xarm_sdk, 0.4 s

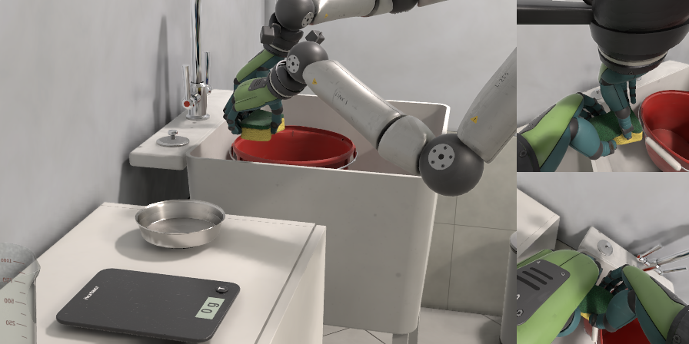R 618 -29 378, -19 1 -98, 96 -20 -19, 49, tips 15 11 125, 21 75 126, 4 75 126, -13 70 123, -28 70 110. L 617 8 373, 8 -47 -88, -98 12 -15, 47, tips 16 -14 125, 21 -74 125, 4 -77 125, -13 -74 122, -27 -74 109. Camera 280 1577 828, 20 -92 -33, -98 -21 1
right.set_servo_cartesian([617.5, -28.7, 378.1, -169.0, 1.7, 78.4])
right.set_gripper_position(433)
right.move_thumb(15.1, 10.9, 125.1)
right.move_index(21.1, 74.7, 126.3)
right.move_middle(3.8, 74.8, 126.0)
right.move_ring(-13.2, 70.1, 122.8)
right.move_little(-28.1, 70.0, 109.9)
left.set_servo_cartesian([617.1, 8.4, 373.5, -170.3, -26.6, -101.4])
left.set_gripper_position(415)
left.move_thumb(15.9, -13.6, 124.6)
left.move_index(20.9, -74.2, 125.1)
left.move_middle(3.9, -76.7, 125.1)
left.move_ring(-12.7, -73.5, 122.1)
left.move_little(-27.3, -73.8, 109.2)

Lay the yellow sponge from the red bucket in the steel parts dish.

right.set_servo_cartesian([617.6, -28.9, 378.4, -169.0, 1.7, 78.4])
right.set_gripper_position(760)
right.move_thumb(14.6, -5.2, 124.4)
right.move_index(21.1, 96.7, 125.3)
right.move_middle(3.8, 97.5, 125.5)
right.move_ring(-12.2, 97.1, 121.8)
right.move_little(-28.3, 98.0, 105.7)
left.set_servo_cartesian([617.0, 8.4, 374.1, -170.3, -26.6, -101.4])
left.set_gripper_position(225)
left.move_thumb(16.1, -25.6, 122.6)
left.move_index(20.9, -65.6, 124.4)
left.move_middle(3.9, -70.7, 124.1)
left.move_ring(-12.8, -66.0, 122.1)
left.move_little(-27.4, -69.1, 109.2)
